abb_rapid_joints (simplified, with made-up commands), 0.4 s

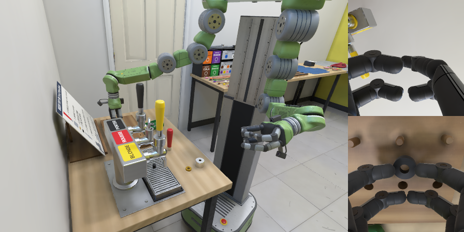R joints 37 21 38 20 151 95 -138, 497 -506 43, 0 0 -100, -30 -96 0, 21, tips 18 -19 131, 18 17 130, -18 8 128, -18 -8 128. L joints 40 -10 -2 122 93 -80 -151, 520 281 293, 92 -36 -16, 40 85 35, 0, tips 0 0 146, 18 -11 108, -18 -11 108, -18 11 108. Torso joints 832. Base. Camera 998 455 605, -64 -62 -45, -71 70 4
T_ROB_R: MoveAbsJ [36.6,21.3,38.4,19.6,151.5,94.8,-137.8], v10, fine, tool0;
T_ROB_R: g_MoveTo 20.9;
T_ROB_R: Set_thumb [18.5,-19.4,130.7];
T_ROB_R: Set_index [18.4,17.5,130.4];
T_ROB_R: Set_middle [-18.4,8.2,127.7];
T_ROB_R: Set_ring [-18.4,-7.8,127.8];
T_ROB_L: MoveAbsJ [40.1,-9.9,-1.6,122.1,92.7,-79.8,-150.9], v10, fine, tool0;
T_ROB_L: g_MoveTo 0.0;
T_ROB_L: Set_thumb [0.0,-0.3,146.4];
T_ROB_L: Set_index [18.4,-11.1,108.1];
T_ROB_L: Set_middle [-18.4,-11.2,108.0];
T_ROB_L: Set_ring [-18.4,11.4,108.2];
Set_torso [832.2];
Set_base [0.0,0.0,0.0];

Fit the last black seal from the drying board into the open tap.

T_ROB_R: MoveAbsJ [34.5,12.6,52.9,24.0,145.2,108.6,-129.6], v200, fine, tool0;
T_ROB_R: g_MoveTo 6.1;
T_ROB_R: Set_thumb [18.5,-14.2,128.3];
T_ROB_R: Set_index [18.4,9.8,127.3];
T_ROB_R: Set_middle [-18.4,8.7,127.0];
T_ROB_R: Set_ring [-18.4,-7.5,127.0];
T_ROB_L: Set_thumb [0.3,-0.9,146.2];
T_ROB_L: Set_index [18.4,-11.7,108.7];
T_ROB_L: Set_middle [-18.4,-11.8,107.8];
T_ROB_L: Set_ring [-18.4,11.4,108.7];
